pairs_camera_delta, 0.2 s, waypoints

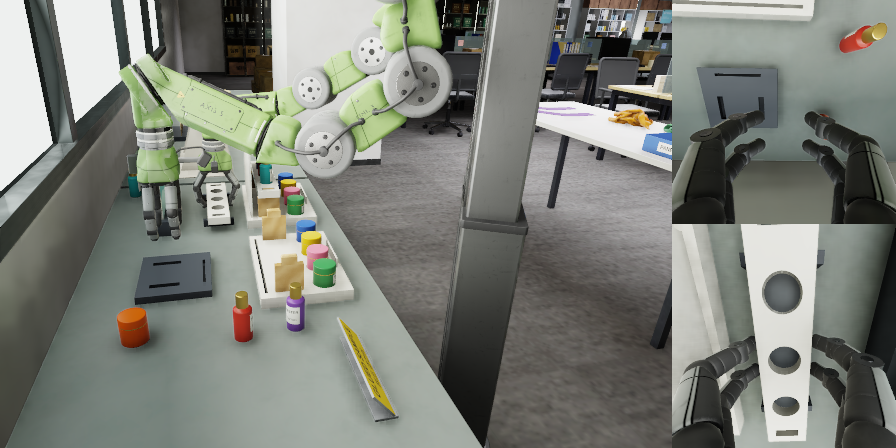R -339 -68 1406, -3 92 39, -97 7 -23, 55, tips 18 -35 146, 18 36 146, -18 36 147, -18 -36 147. L -311 3 900, -2 92 39, 24 39 -89, 44, tips 19 30 146, 18 -30 146, -18 -30 146, -18 31 146. Base. Camera 536, 3 -92 -39

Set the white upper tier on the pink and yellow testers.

R: position x=+0 y=+0 z=+0 grip=-15 thumb thumb_x=+0 thumb_y=+6 thumb_z=-1 index index_x=+0 index_y=-9 index_z=-1 middle middle_x=+0 middle_y=-9 middle_z=-1 ring ring_x=+0 ring_y=+10 ring_z=-1 | L: grip=+1 thumb thumb_x=+0 thumb_y=+0 thumb_z=+0 index index_x=+0 index_y=+0 index_z=+0 middle middle_x=+0 middle_y=+0 middle_z=+0 ring ring_x=+0 ring_y=+0 ring_z=+0 | base forward=+0 left=+0 turn_left=+0.0
